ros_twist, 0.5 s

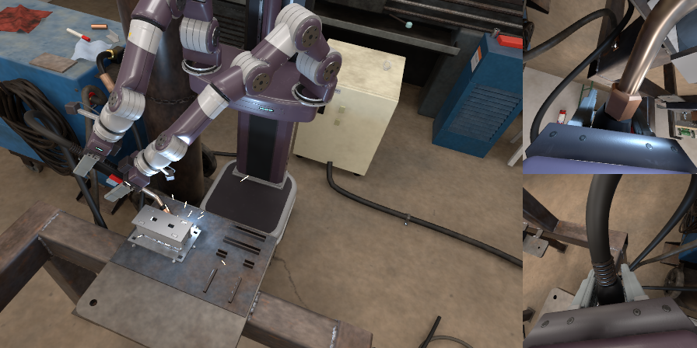R 545 -290 864, 35 -52 -78, -89 -45 -10, 41. L 533 -239 775, 41 -66 -63, 86 51 2, 47. Base. Camera 982 287 1528, -65 -16 -74, -33 94 8

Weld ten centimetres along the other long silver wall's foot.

right_twist: {linear: {x: -0.002, y: -0.011, z: 0.001}, angular: {x: -0.01, y: 0.00, z: 0.00}}
right_gripper: {position: 0.031}
left_twist: {linear: {x: 0.002, y: -0.011, z: 0.003}, angular: {x: -0.01, y: -0.01, z: -0.01}}
left_gripper: {position: 0.037}
cmd_vel: {linear: {x: 0.000, y: 0.000}, angular: {z: 0.000}}
